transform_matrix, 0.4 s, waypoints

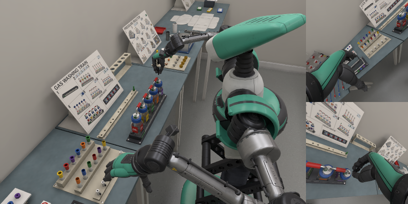R 424 -343 202, 1 0 -100, 87 -49 1, 5, tips 15 36 125, 24 55 126, 6 57 126, -10 42 60, -21 40 55. L 377 433 298, -1 0 -100, -94 34 1, 96, tips 15 12 123, 21 -106 124, 4 -106 125, -13 -107 122, -28 -104 102. Base. Camera 231 828 908, 15 -77 -62, -98 -18 -2
right matrix: 0.486 0.874 0.008 0.424 0.874 -0.486 0.003 -0.343 0.006 0.005 -1.000 0.202; gripper: 0.005; thumb: 0.015 0.036 0.125; index: 0.024 0.055 0.126; middle: 0.006 0.057 0.126; ring: -0.010 0.042 0.060; little: -0.021 0.040 0.055
left matrix: -0.339 -0.941 -0.008 0.377 -0.941 0.339 -0.004 0.433 0.007 0.006 -1.000 0.298; gripper: 0.096; thumb: 0.015 0.012 0.123; index: 0.021 -0.106 0.124; middle: 0.004 -0.106 0.125; ring: -0.013 -0.107 0.122; little: -0.028 -0.104 0.102
base: 0.000 0.000 0.000

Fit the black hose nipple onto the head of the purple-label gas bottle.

right matrix: 0.485 0.874 0.000 0.423 0.874 -0.485 0.004 -0.345 0.003 -0.001 -1.000 0.178; gripper: 0.000; thumb: 0.016 0.041 0.124; index: 0.023 0.051 0.124; middle: 0.007 0.055 0.125
left matrix: -0.339 -0.941 -0.009 0.378 -0.941 0.339 -0.004 0.433 0.006 0.007 -1.000 0.298
